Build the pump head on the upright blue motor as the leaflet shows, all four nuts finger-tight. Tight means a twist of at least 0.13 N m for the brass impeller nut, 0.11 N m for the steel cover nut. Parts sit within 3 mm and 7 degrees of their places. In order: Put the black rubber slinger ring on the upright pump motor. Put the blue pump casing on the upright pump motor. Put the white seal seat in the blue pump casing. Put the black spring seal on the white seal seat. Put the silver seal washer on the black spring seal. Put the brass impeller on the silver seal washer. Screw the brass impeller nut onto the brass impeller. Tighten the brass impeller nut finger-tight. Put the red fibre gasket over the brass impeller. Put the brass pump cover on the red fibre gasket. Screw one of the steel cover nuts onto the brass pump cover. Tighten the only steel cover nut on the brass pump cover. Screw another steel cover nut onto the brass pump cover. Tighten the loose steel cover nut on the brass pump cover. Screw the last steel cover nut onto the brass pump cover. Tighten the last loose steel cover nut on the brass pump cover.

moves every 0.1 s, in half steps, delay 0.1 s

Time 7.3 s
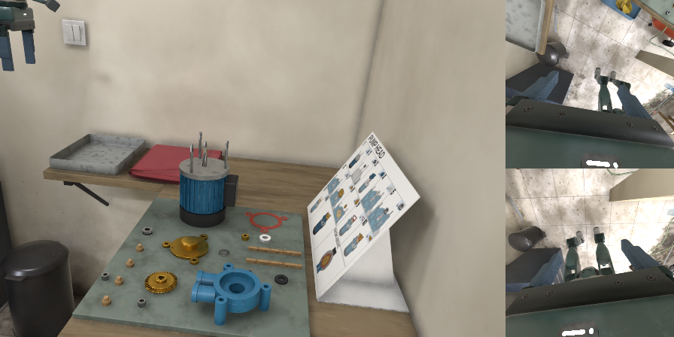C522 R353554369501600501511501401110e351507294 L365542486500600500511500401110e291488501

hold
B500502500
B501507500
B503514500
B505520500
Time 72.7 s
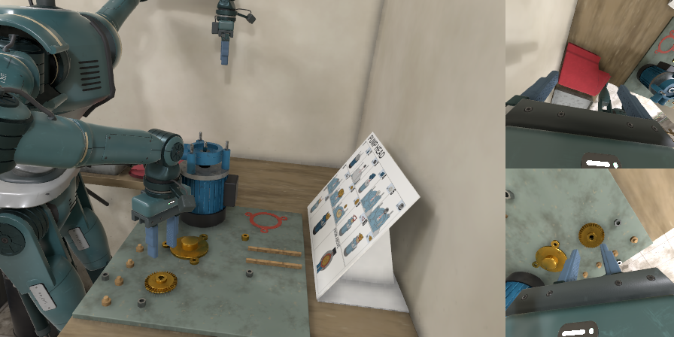C522 R464616415500600500442500419039e427537355 L480542585500600500509500400110e406488601

R502524499
R500514500
R499510498
hold
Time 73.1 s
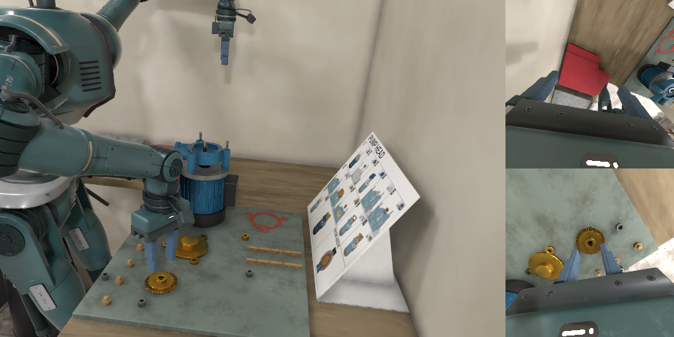C522 R464622415500600500442500419039e428538356 L480542585500600500509500400110e406488601

hold
hold
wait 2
R501514502
R501528502501498502500
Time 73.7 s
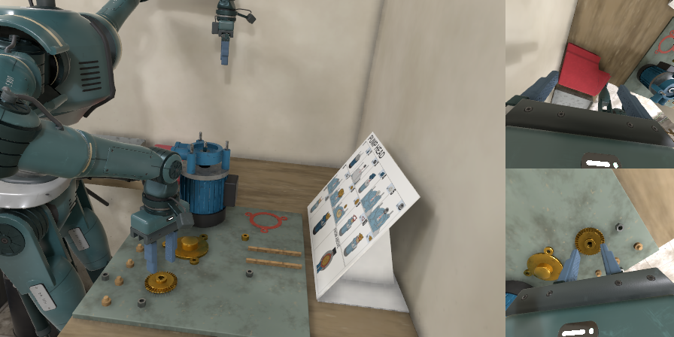C522 R464623415501600500442500419039e428538356 L480542585500600500509500400110e406488601

R498536501
R497534500
R500528500
R500518500
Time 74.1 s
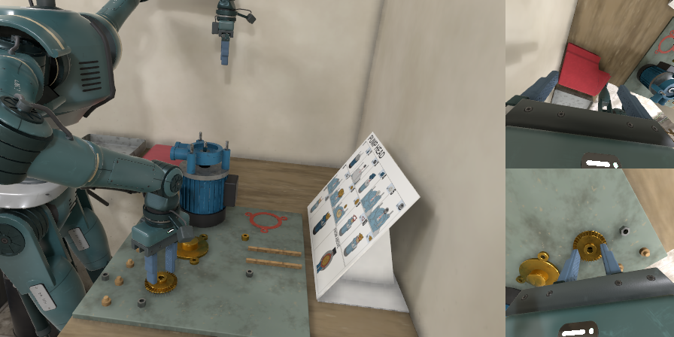C522 R464630415500600500443500418039e431540357 L480542585500600500509500400110e406488601

hold
R500502500
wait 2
R500500500500500500478
hold
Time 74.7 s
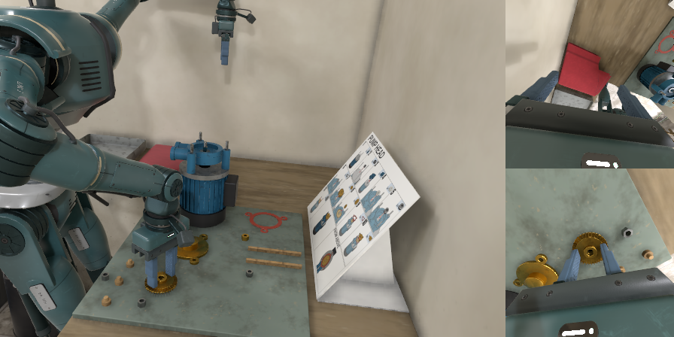C522 R464632415500600500443500418039e431541358 L480542585500600500509500400110e406488601

hold
hold
R500500500
hold
hold
R500500500500500500490
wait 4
R501480502
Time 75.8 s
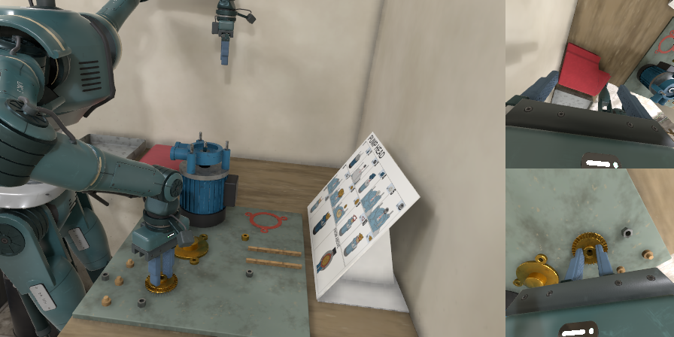C522 R464632415500600500443500418023e431541358 L480542585500600500509500400110e406488601

R500458507
R505432524500494500500
R508414541500488500500
R512400561500480500500
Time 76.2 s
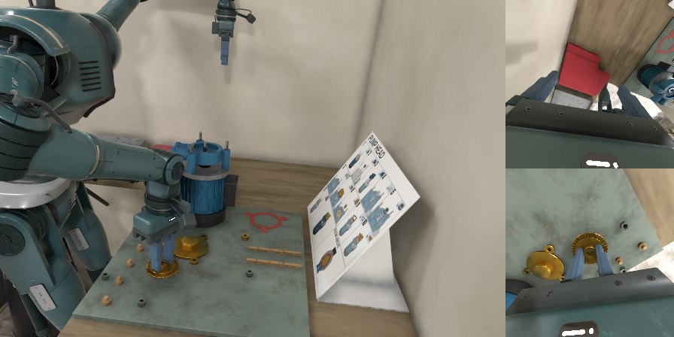C522 R465622418500600500445500417023e430539357 L480542585500600500509500400110e406488601

R512398571500478500500
R514400574500476500500e562466537
R516400575500476500500e565460544 Le500498500
R516400575500476500500e563456548
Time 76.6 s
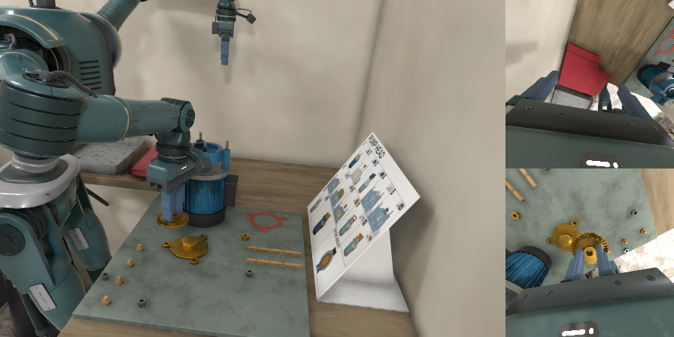C522 R467600433500600500459500409023e440533362 L480541585500600500509500400110e406488601

R513402575500478500500
R513400575500478500500
R513402579501476502500
R517414587501476502500
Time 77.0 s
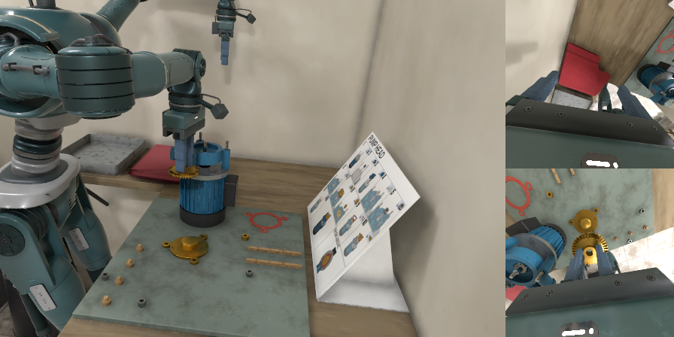C522 R470579449500600500475500403023e453524374 L480542585500600500509500400110e406488601

R518430599500476500500e556456593
R519452610500474500500e554464604
R521474616502474499500e548476609
R520496609502478499500
